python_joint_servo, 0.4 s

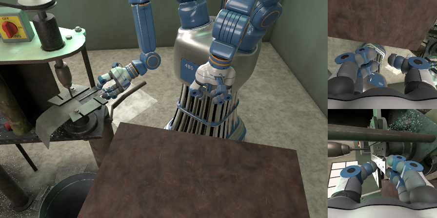R joints -12 61 -6 113 36 -70 159, 596 -153 148, 87 -34 -34, -33 9 -94, 16, tips 0 -22 115, 15 17 117, -15 16 117. L joints -22 29 -36 99 3 49 122, 497 245 277, 9 -8 -99, 69 -72 12, 19, tips 0 21 108, 15 -20 109, -15 -20 109. Torso joints 113. Camera 1000 496 771, -54 -46 -71, -64 77 0
right.servo_j([-0.205, 1.060, -0.107, 1.974, 0.621, -1.224, 2.780])
right.gripper.move(0.016)
right.move_thumb(0.000, -0.022, 0.115)
right.move_index(0.015, 0.017, 0.117)
right.move_middle(-0.015, 0.016, 0.117)
left.servo_j([-0.386, 0.500, -0.630, 1.724, 0.045, 0.859, 2.129])
left.gripper.move(0.019)
left.move_thumb(0.000, 0.021, 0.108)
left.move_index(0.015, -0.020, 0.109)
left.move_middle(-0.015, -0.020, 0.109)
torso.move(0.113)

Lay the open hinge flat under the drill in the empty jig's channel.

right.servo_j([-0.205, 1.056, -0.106, 1.979, 0.623, -1.220, 2.777])
right.gripper.move(0.024)
right.move_thumb(0.000, -0.025, 0.115)
right.move_index(0.015, 0.023, 0.117)
right.move_middle(-0.015, 0.022, 0.117)
left.move_thumb(0.000, 0.022, 0.108)
